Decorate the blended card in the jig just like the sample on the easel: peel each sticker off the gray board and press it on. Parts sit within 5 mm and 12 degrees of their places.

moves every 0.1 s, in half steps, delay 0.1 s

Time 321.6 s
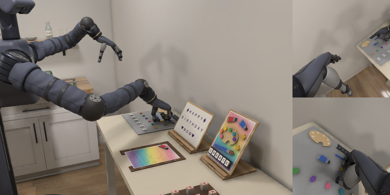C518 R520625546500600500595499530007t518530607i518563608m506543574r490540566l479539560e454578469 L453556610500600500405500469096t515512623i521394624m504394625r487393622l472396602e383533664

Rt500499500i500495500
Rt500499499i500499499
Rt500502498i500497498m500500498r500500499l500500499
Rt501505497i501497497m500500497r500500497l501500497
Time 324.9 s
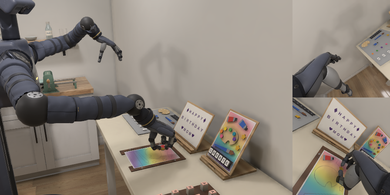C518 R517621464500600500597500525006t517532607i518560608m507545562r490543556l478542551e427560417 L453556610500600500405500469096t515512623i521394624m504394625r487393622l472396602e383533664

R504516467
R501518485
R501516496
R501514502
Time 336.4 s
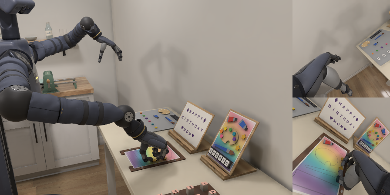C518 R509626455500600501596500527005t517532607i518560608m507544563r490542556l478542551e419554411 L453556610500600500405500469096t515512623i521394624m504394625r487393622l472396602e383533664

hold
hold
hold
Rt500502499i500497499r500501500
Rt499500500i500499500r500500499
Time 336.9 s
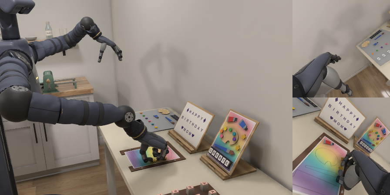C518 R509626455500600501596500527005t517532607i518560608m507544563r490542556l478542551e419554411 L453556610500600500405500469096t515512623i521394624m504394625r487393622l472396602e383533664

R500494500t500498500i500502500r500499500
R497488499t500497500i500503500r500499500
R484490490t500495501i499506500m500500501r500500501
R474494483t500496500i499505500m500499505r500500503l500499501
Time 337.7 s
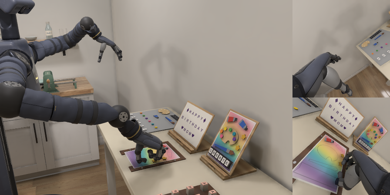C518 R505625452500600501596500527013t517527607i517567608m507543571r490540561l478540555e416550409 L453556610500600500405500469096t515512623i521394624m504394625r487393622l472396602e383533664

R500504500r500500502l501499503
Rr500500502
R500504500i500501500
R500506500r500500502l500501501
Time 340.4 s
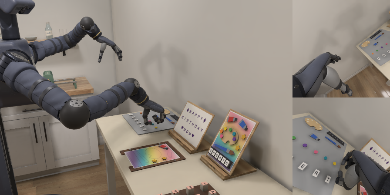C518 R511619524499600500595501533010t518529607i517565608m506543574r490540566l479539559e447574445 L453556610500600500405500469096t515512623i521394624m504394625r487393622l472396602e383533664

R506506614e530514599
R505508612500498500500e525508601
R505508599500498500500
R504510583
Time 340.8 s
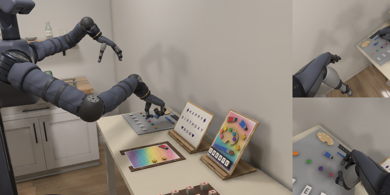C518 R513620548499600500594501535010t518529607i517565608m506543574r490540566l479539560e455577467 L453556610500600500405500469096t515512623i521394624m504394625r487393622l472396602e383533664

R504512558
R502516537
R501518516501498497500
R499520504
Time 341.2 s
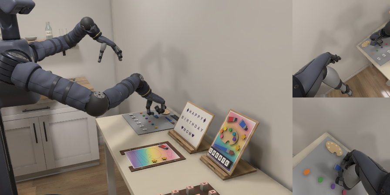C518 R514622562499600499594501535010t518529607i517565608m506543574r490540566l479539560e456578480 L453556610500600500405500469096t515512623i521394624m504394625r487393622l472396602e383533664

R499514498500500500500
hold
hold
hold
hold
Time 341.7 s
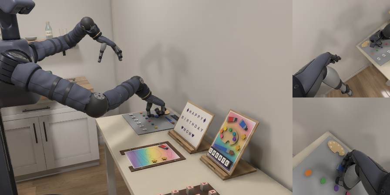C518 R514625562500600500593500536010t518529607i517565608m506543574r490540566l479539560e455579481 L453556610500600500405500469096t515512623i521394624m504394625r487393622l472396602e383533664

R500500500t500504500i501496500
Rt500505500i501495500
R501500502i501495500
Ri500495500
Rt500498500i500495500
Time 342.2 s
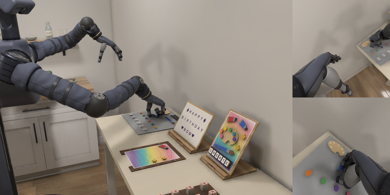C518 R514625562500600500593500536005t517532607i518561608m506543574r490540566l479539560e455579481 L453556610500600500405500469096t515512623i521394624m504394625r487393622l472396602e383533664

R502500499t501499499i500498499
R500492500t501502497i501497497m500500498r500500499l500500499
R499484496m501500497r500500497l500500497
R499478485502502499500t500505498i501495498
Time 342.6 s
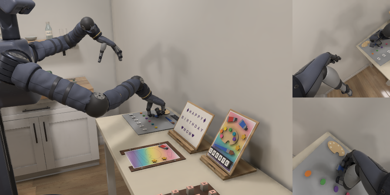C518 R514625563500600500593500536005t518531606i518559608m506543574r490540566l479539559e456579481 L453556610500600500405500469096t515512623i521394624m504394625r487393622l472396602e383533664

R500480468500504500500m500500497r500500497
R498484444500506500500t500504498i501493497m500500497r500500497l501501498
R495488422500508500500t500506498i501493497m500500497l501501498
R495490401500510500500i501493496m500500497r500500497l501501498e488492413
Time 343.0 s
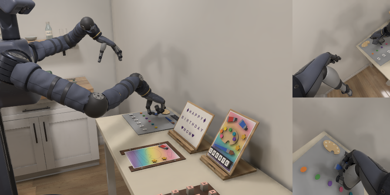C518 R514620556500600500594500533003t518532606i519559608m506543570r490540562l479539556e455578475 L453556610500600500405500469096t515512623i521394624m504394625r487393622l472396602e383533664

R494490392500512500500e482488407
R495494388501512502500t500506497i501494497m500500497r500501497l500500498e476488407
R496498390501510502500t500503499i500498500m500500497l500500498e471488411
R501500392500510500500t499499502i499501503m500500508r500500507l500499506e468484416
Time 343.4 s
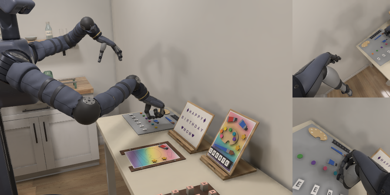C518 R512619534500600500597499525000t518538604i520552604m506543567r490540559l479540554e451576455 L453556610500600500405500469096t515512623i521394624m504394625r487393622l472396602e383533664

R500498430t500501502i500499503e479488450
R500498475t500502502i500499502
R500500500498500501500t500504501
Rt500505500
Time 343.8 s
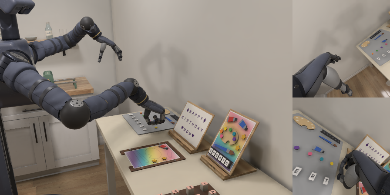C518 R512618519501600501598499521000t518539606i519552608m507543574r490540566l479539559e446574443 L453556610500600500405500469096t515512623i521394624m504394625r487393622l472396602e383533664

Rt500502499i500497499m500501499r500500499l500500499
Rt500502498m500500497r500500497l500500497
R499496503t500501498m500500498r500500498l500500498
R500488513500498500500t500498500i500502499
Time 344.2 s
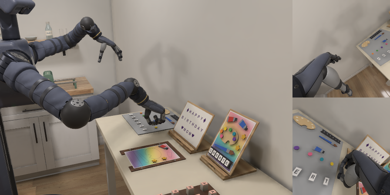C518 R512618519500600500598500521000t517540607i519552608m507543573r490540565l479539559e447574444 L453556610500600500405500469096t515512623i521394624m504394625r487393622l472396602e383533664

R500482527500494500500t500492501i499509500m500500502r500500501l500500501
R501484548500490500500t500489501i498513500r500500502l500500502
R501490567500488500500
R502500583500488500500i499506500
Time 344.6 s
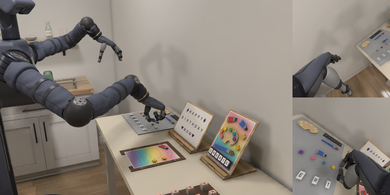C518 R512616525500600500597500525002t517534607i518559608m507543574r490540565l478539559e449574448 L453556610500600500405500469096t515512623i521394624m504394625r487393622l472396602e383533664

R503512587500488500500t501499499
R503522575500488500500t500500499
R502528556500488500500t500500499
R500530532500492500500
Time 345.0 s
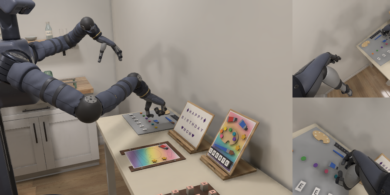C518 R513618542500600500594500533010t518529607i517565608m507543574r490540566l478539560e453577461 L453556610500600500405500469096t515512623i521394624m504394625r487393622l472396602e383533664

R498526513502496499500
R499514504502498499500
hold
hold
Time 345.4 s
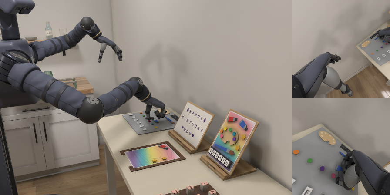C518 R513623546500600500593500537010t517529606i517565608m507543574r490540566l478539560e453579465 L453556610500600500405500469096t515512623i521394624m504394625r487393622l472396602e383533664

hold
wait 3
R501506497
R501510496
R501512496e501498497
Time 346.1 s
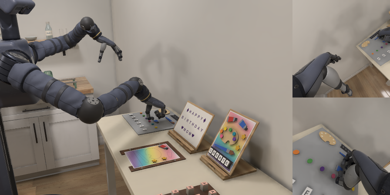C518 R513623546500600500593500537010t517529606i517565608m507543574r490540566l478539560e453579465 L453556610500600500405500469096t515512623i521394624m504394625r487393622l472396602e383533664

R499512498
hold
R500502500500502500500
hold
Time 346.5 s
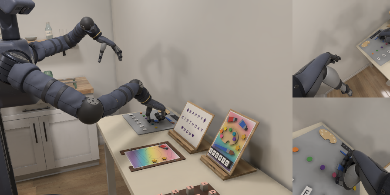C518 R513625546500600500593500537010t517529606i517565608m507543574r490540566l478539560e453579464 L453556610500600500405500469096t515512623i521394624m504394625r487393622l472396602e383534664

hold
Rt500504500i500496500
Rt500505500i501495500
Ri501495500
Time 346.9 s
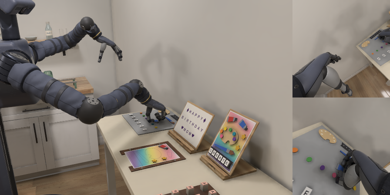C518 R513625546500600500593500537007t517531606i518563608m507543574r490540566l478539560e453579465 L453556610500600500405500469096t515512623i521394624m504394625r487393622l472396602e383533664

Ri501495500
Rt500498499i500499499
Rt500500499i500497498m500500499r500500499l500500499
Rt500501498i500496497m500500497r500500497l501500497
R498492501t501503499
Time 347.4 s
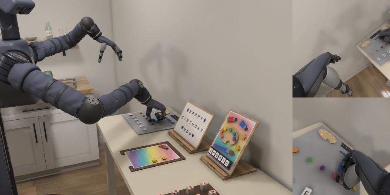C518 R513625546500600500593500537004t517532606i518560607m507543573r490540565l478539559e453579465 L453556610500600500405500469096t515512623i521394624m504394625r487393622l472396602e383533664

R500484500t501504498i501495498m500500497r500500497
R502486499t500505498m500500497r500500497l500500498
Rt500506497i501494498m500500497l500500498
Ri501493497m500500497r500500497l500500498
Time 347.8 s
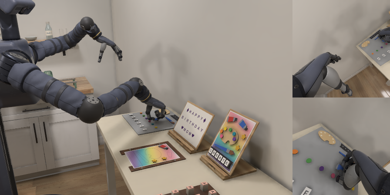C518 R513623546500600500593500537004t518532606i518560608m507543569r491540562l479539556e453578465 L453556610500600500405500469096t515512623i521394624m504394625r487393622l472396602e383533664

Rm500500497r499500497l501501498
hold
Rm500500497r500501498l500501498
R499498498
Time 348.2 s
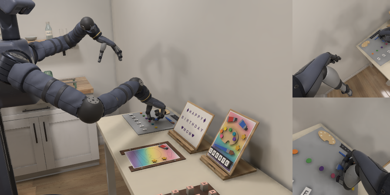C518 R513623546500600500593500537004t518532607i518560608m507543566r490540559l479540554e454578465 L453556610500600500405500469096t515512623i521394624m504394625r487393622l472396602e383533664

R496492487
R493484473500504500500t500506497m500501498r499501498l500501498
R491484448500508500500
R491486427500510500500
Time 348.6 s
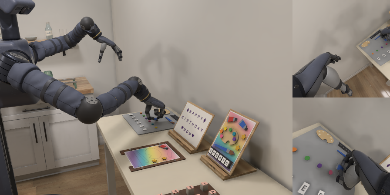C518 R512621542500600500594500535004t518532607i518560608m507544563r490541557l478541552e453578462 L453556610500600500405500469096t515512623i521394624m504394625r487393622l472396602e383533664

R495488407500512500500m500501499r500502499
R498492398500512500500
R505494393498512501500e471476423
R511498393499512503500e468472428
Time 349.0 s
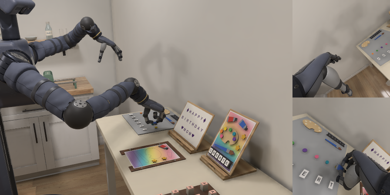C518 R511619522500600500596500527005t518532607i518560608m507545562r490543556l478542551e448576447 L453556610500600500405500469096t515512623i521394624m504394625r487393622l472396602e383534664

R516498394501514502500e466474435
R518500395500514500500e466476442
R523502396500514500500e469476449
R527504396500514500500
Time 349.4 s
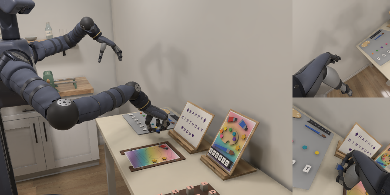C518 R515619499500600500599500517005t518532607i518560608m507545562r490543556l478542551e440570433 L453556610500600500405500469096t515512623i521394624m504394625r487393622l472396602e383533664

R529506396500512500500
R528508400500512500500
R525510410500512500500
R522512425500510500500
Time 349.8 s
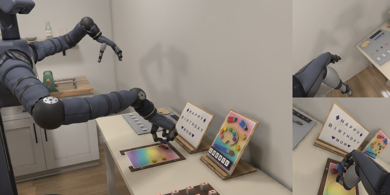C518 R520620477500600500600500507005t518532607i518560608m507545562r490543556l478542551e434566425 L453556610500600500405500469096t515512623i521394624m504394625r487393622l472396602e383533664

R517512448497508499500
R510516467
R504518486500502500500
R501518496
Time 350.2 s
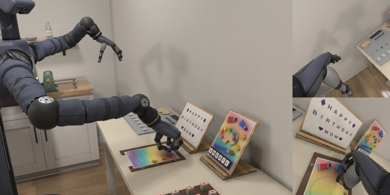C518 R523623467500600499600500503005t517532607i518560608m507545562r490543556l478542551e432565422 L453556610500600500405500469096t515512623i521394624m504394625r487393622l472396602e383533664

R500512500
R500508500
hold
hold
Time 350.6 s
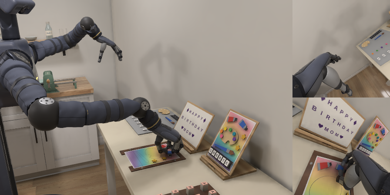C518 R523626467500600500600500503005t517532607i518560608m507545562r490543556l478542551e432566422 L453556610500600500405500469096t515512623i521394624m504394625r487393622l472396602e383533664

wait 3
R500502500t500503498i500497499
Rt499500500i500499500
R500496500t500498500i500502500
R496490499t500497500i500503499
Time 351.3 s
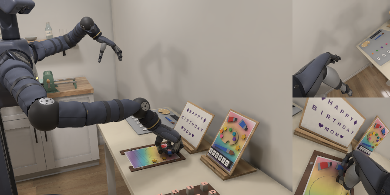C518 R523626467500600500600500502005t517532607i518560608m507545562r490543556l478542551e432566423 L453556610500600500405500469096t515512623i521394624m504394625r487393622l472396602e383533664

R484490497t500495500i499506500m500500501
R473496494t500496500i499506500m500499505r500499502l500499501
R477502495m500499506r500498506l500498505
R491506497m500500506r500498505l500499504
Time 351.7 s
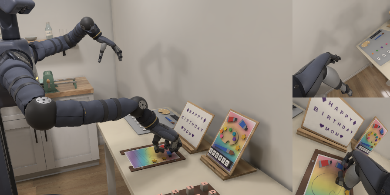C518 R520625466500600500600500502012t517528607i517565608m507545564r490543556l478541551e430564420 L453556610500600500405500469096t515512623i521394624m504394625r487393622l472396602e383533664

Rm500500506r500498507l501499506
R500504500m499500505
R500502500m499499504r500500504l501499504
R500504500m500499503r500500502l500500502
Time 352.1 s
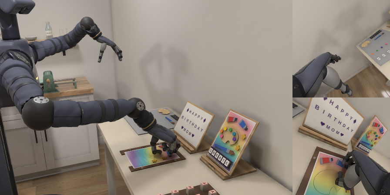C518 R519626466500600500600500503013t517527607i517567608m507544572r490540564l479539557e429564420 L453556610500600500405500469096t515512623i521394624m504394625r487393622l472396602e383533664

hold
R500506500m500500501r500500501
hold
Ri500501501
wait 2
R498496501t499492500i498511501
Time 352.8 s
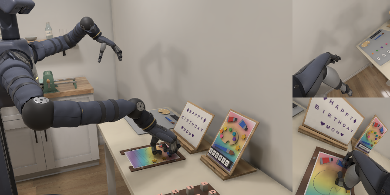C518 R519626466500600500600500502013t517527607i518566607m506543574r490540566l478539559e429564420 L453556610500600500405500469096t515512623i521394624m504394625r487393622l472396602e383533664

R499486503t498486506i497522509
R497478511t497485510i497526511
R495474525500498500500t498488509i499511508
R491474549500494500500t498494505i500500503
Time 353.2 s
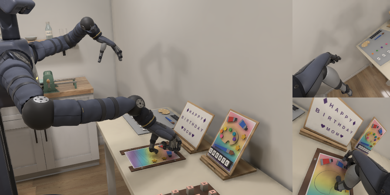C518 R519623468500600500600500503039t515513614i514590617m506543574r490540566l478539559e429564420 L453556610500600500405500469096t515512623i521394624m504394625r487393622l472396602e383533664

R488476571500492500500i501494500e521504518
R484482592500492500500t500499500e531512530
R485486602500492500500t501500500e536518539
R487488607500492500500
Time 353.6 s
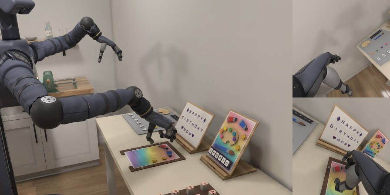C518 R516618484500600500600500508041t514509617i515586618m506543574r490540566l478539559e433565423 L453556610500600500405500469096t515512623i521394624m504394625r487393622l472396602e383533664

R491490606500492500500
R493492607500490500500
R496494609500490500500
R499496608500490500500
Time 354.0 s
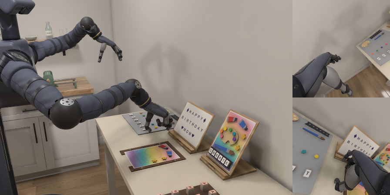C518 R515616507500600500599500515040t515509617i515585618m506543574r490540566l478539559e442571435 L453556610500600500405500469096t515512623i521394624m504394625r487393622l472396602e383533664

R501498607500492500500
R504498608500492500500
R506500608499490498500e534506586
R510500606499490498500
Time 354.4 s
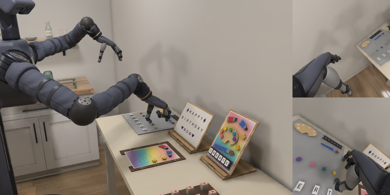C518 R516616530500600500598500521040t515509617i515585618m506543574r490540566l478539559e451575452 L453556610500600500405500469096t515512623i521394624m504394625r487393622l472396602e383533664

R511500606502492499500
R514502607502492499500
R516504606500490500500
R518504606500490500500
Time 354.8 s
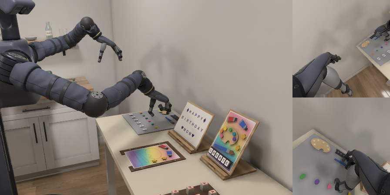C518 R519616553500600500596500528040t515509617i515585618m506543574r490540566l478539559e456576472 L453556610500600500405500469096t515512623i521394624m504394625r487393622l472396602e383533664

R517506604501492497500
R517508591501494497500e499482593
R517510577499494498500
R516512554502494499500
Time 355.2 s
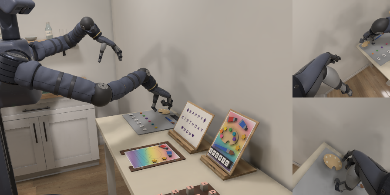C518 R523618573500600499594500533040t515509617i515585618m506543574r490540566l478539559e458573494 L453556610500600500405500469096t515512623i521394624m504394625r487393622l472396602e383533664

R509514533502496499500
R504508513
hold
hold
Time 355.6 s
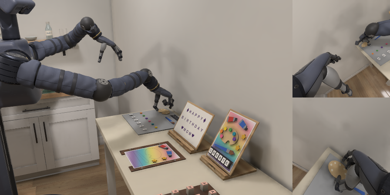C518 R524620580500600500594500535040t515509617i515585618m506543574r490540566l478539559e456571504 L453556610500600500405500469096t515512623i521394624m504394625r487393622l472396602e383533664

hold
hold
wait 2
R502510499
R502518499
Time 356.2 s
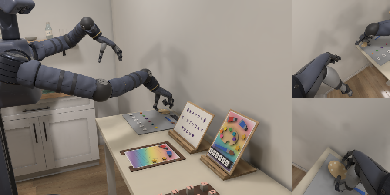C518 R524620580500600500594500535040t515509617i515585618m506543574r490540566l478539559e456571504 L453556610500600500405500469096t515512623i521394624m504394625r487393622l472396602e383533664

R500516500
hold
hold
hold
R500506500t501504492i500495492
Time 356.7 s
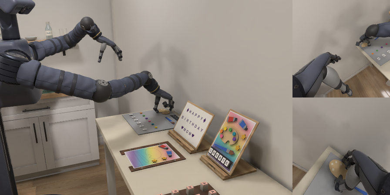C518 R525623580500600500594500535040t515509617i515585618m506543574r490540566l478539559e456572504 L453556610500600500405500469096t515512623i521394624m504394625r487393622l472396602e383533664

R500514500
R500516500t500504493i500495493
R500510500t501505495i501495496
R500506500t500502501i500498500
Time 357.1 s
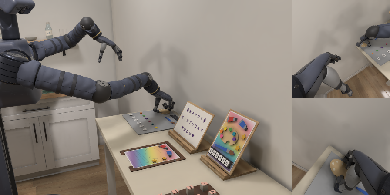C518 R525625580500600500594500535034t515513609i515580610m506543574r490540566l478539559e455573505 L453556610500600500405500469096t515512623i521394624m504394625r487393622l472396602e383533664

Rt500504502i500496501m500500498r500500498l501500499
Rm500500497r500500497l501500498
R500504500t500505499i501495498m500500497
R500496500m500500497r500500497l500500497
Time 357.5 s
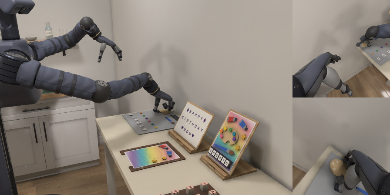C518 R525625580501600500594499535032t515514610i515579610m506543573r490540565l479539558e455573505 L452556610500600500405500469096t515512623i521394624m504394625r487393622l472396602e383533664

R500486500
R500484500m500500497r500501498
hold
Rt501507499i501494499m500500497r500501498l500501498
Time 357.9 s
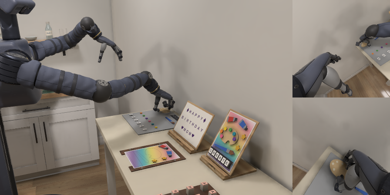C518 R525623580500600500594500535032t515514609i516579609m506543570r490540562l479539556e456572504 L453556610500600500405500469096t515512623i521394624m504394625r487393622l472396602e383533664

R502498499
Rt501508498i501493498m500501498r500501497
Rt500509498i500492498m500501498l500501498
R497498499
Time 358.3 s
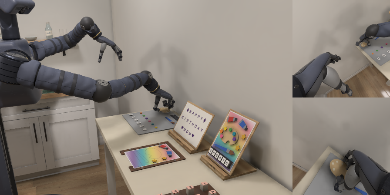C518 R525623580500600500594500535032t516514609i516579609m506544567r490541560l478540554e456572504 L453556610500600500405500469096t515512623i521394624m504394625r487393622l472396602e383533664

R496492487i501491498m500501497r499501498l500501498
R493488471
R487486447
R481488430
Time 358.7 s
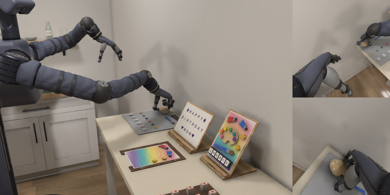C518 R524621577501600500594500535033t516514609i516579609m506545564r490543557l478542552e456573500 L453556610500600500405500469096t515512623i521394624m504394625r487393622l472396602e383533664

R478490413e508510401
R477492402e501506392
R475494399e492506393
R475496399e485506397
